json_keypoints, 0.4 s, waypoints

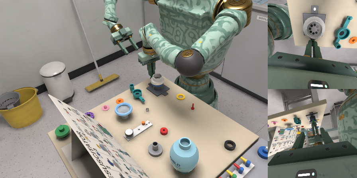R 335 -153 144, 0 84 -54, -100 0 1, 54. L 331 2 78, -1 0 -100, 98 -18 -1, 6. Base. Camera 881 707 712, -41 -66 -63, -80 59 -10
{"right": {"points": [334.5, -254.4, 209.3, 371.6, -153.5, 144.3, 297.4, -153.3, 144.7]}, "left": {"points": [331.8, 1.9, 198.0, 343.5, -0.6, 77.9, 317.5, 4.0, 78.2]}, "base": [0.0, 0.0, 0.000]}

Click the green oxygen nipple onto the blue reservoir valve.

{"right": {"points": [334.6, -254.4, 209.2, 371.5, -153.4, 144.3, 297.3, -153.3, 144.7]}, "left": {"points": [331.5, 1.9, 186.9, 342.4, -0.5, 66.7, 318.1, 3.9, 67.0]}, "base": [-0.1, 0.1, 0.000]}
